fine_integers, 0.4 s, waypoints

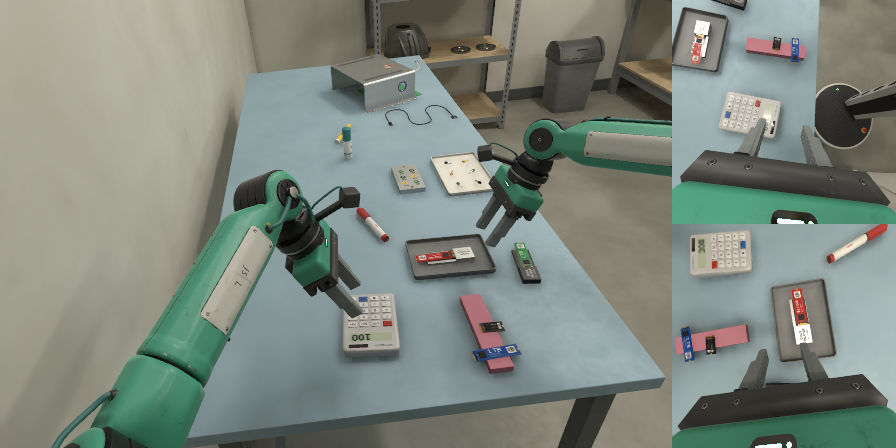R 547 -570 98, 25 35 -90, 80 -60 0, 47. L 564 -227 159, -34 -35 -87, -76 65 3, 52. Camera 161 102 682, 64 -49 -59, -66 -75 -8
54731,-56991,9788,-25748,-12911,-5818,4725,56429,-22735,15945,11143,-24074,2519,5194

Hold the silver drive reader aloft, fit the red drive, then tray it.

52763,-56291,11590,-25686,-12894,-5788,4725,56458,-22741,15930,11140,-24082,2537,5194
